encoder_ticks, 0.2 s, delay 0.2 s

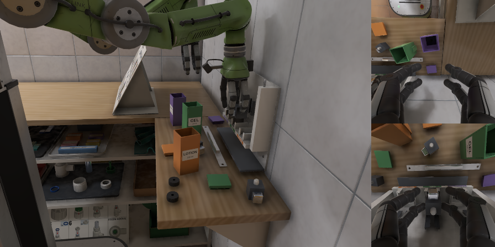R joints -24 18 46 37 138 118 74, 584 17 148, 9 -1 -100, 0 100 -1, 49, tips 18 -32 147, 18 33 147, -18 23 146, -18 -23 146. L joints 8 -11 55 81 76 -165 -24, 487 254 214, 11 0 -99, 1 100 0, 46, tips 18 31 147, 18 -31 147, -18 -31 147, -18 31 147. Torso joints 798. Base. Camera 344 -684 404, 12 91 -40, 99 -12 2
1773,2253,2566,2464,3618,3388,2895,49,18,-32,147,18,33,147,-18,23,146,-18,-23,146,2144,1920,2675,2965,2912,174,1779,46,18,31,147,18,-31,147,-18,-31,147,-18,31,147,798,0,0,2048

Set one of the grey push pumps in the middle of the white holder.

1776,2251,2566,2467,3621,3384,2893,50,18,-33,147,18,33,147,-18,10,142,-18,-10,142,2144,1921,2674,2964,2912,174,1779,47,18,31,147,18,-31,147,-18,-31,147,-18,31,147,798,0,0,2048
